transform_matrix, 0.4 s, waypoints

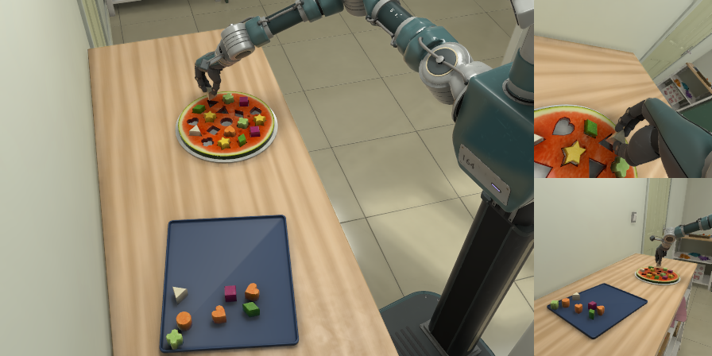R 371 -717 71, 0 0 -100, 36 -93 0, 13, tips 15 33 124, 24 61 125, 6 61 125, -10 43 56, -22 42 51. Base. Camera 803 465 1067, -31 -60 -74, -89 46 0
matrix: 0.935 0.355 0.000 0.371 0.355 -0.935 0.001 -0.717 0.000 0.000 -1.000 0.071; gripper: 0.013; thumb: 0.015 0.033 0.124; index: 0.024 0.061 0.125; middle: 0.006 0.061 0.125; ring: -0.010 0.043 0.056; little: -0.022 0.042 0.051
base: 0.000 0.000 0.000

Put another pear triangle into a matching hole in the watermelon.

matrix: 0.935 0.356 0.000 0.371 0.356 -0.935 0.000 -0.716 0.001 0.000 -1.000 0.058; gripper: 0.000; thumb: 0.016 0.043 0.121; index: 0.023 0.056 0.123; middle: 0.006 0.055 0.123; ring: -0.011 0.043 0.056
